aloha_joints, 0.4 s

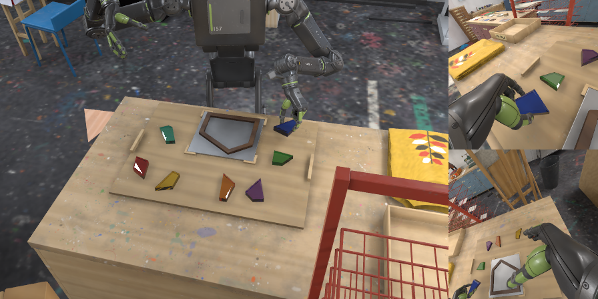R joints 30 76 21 124 -83 93 -82, 376 -305 409, 26 78 -57, 79 -51 -34, 96, tips 15 -12 123, 21 106 124, 4 106 125, -13 107 122, -28 104 102. L joints 12 39 -29 134 5 -97 94, 428 217 73, 29 -28 -92, -69 -72 0, 26, tips 15 -18 124, 15 -74 126, 6 -45 63, -10 -41 57, -22 -41 52. Torso joints 454. Base. Camera 1580 54 1111, -70 -5 -71, -3 100 -4
[0.217, 0.673, -0.511, 2.331, 0.085, -1.688, 1.642, 0.28, 0.015, -0.018, 0.124, 0.015, -0.074, 0.126, 0.006, -0.045, 0.063, -0.010, -0.041, 0.057, -0.022, -0.041, 0.052, 0.526, 1.318, 0.371, 2.168, -1.445, 1.619, -1.429, 1.00, 0.015, -0.012, 0.123, 0.021, 0.106, 0.124, 0.004, 0.106, 0.125, -0.013, 0.107, 0.122, -0.028, 0.104, 0.102, 0.454, 0.000, 0.000, 0.000]

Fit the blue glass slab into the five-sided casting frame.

[0.236, 0.757, -0.510, 2.357, 0.280, -1.509, 1.467, 0.12, 0.016, -0.036, 0.121, 0.017, -0.058, 0.121, 0.006, -0.045, 0.063, -0.011, -0.042, 0.057, -0.022, -0.042, 0.051, 0.528, 1.320, 0.368, 2.167, -1.443, 1.618, -1.429, 1.00, 0.015, -0.012, 0.123, 0.021, 0.106, 0.124, 0.004, 0.106, 0.125, -0.013, 0.107, 0.122, -0.028, 0.104, 0.102, 0.453, 0.000, 0.000, 0.000]
